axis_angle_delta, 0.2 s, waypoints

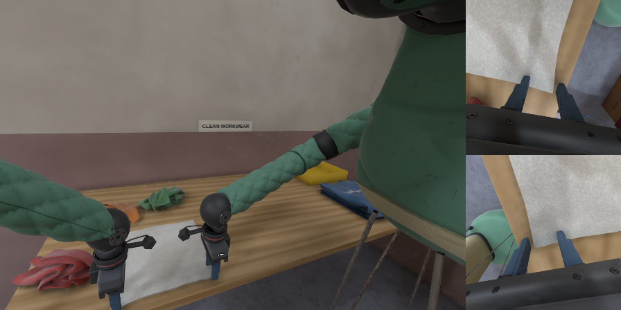R 437 262 21, 6 0 -100, 100 0 6, 44. L 431 512 21, 5 0 -100, -100 0 -5, 44. Base. Camera -40 439 531, 87 -41 -28, -40 -91 7

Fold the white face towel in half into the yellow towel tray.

right position: 0.0 0.0 -0.3
left position: 0.0 0.0 -0.2
base: 0.0 0.0 0.0
